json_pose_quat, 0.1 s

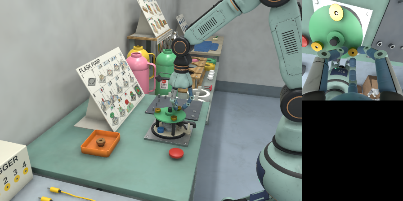R 385 -52 109, 1 -1 -100, -33 -94 0, 28, tips 0 -22 147, 19 11 146, -19 12 147. Base. Camera 222 915 568, 26 -87 -41, -96 -29 1
{"arm": {"position": [0.385, -0.052, 0.109], "rotation": [0.002, 0.986, -0.168, 0.005], "gripper": 0.028, "thumb": [0.000, -0.022, 0.147], "index": [0.019, 0.011, 0.146], "middle": [-0.019, 0.012, 0.147]}, "base": [0.000, 0.000, 0.000]}

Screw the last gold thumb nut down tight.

{"arm": {"rotation": [0.002, 0.996, 0.089, 0.003], "gripper": 0.029}}
